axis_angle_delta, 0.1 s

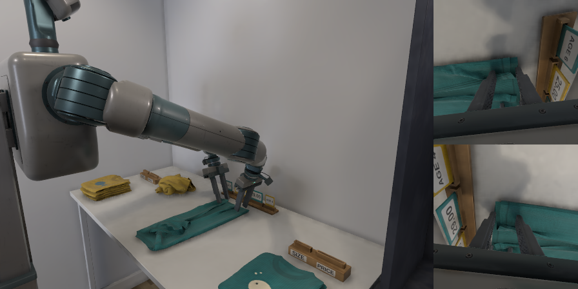R 738 -50 25, 0 34 -94, -100 0 0, 42. L 737 70 25, 0 -34 -94, 100 0 0, 42. Base. Camera -114 -859 582, 64 73 -22, 75 -66 -2

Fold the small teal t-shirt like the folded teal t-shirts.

right position: 0.0 0.1 -0.4; gripper: 4.2
left position: 0.0 -0.2 -0.2
base: 0.0 0.0 0.0
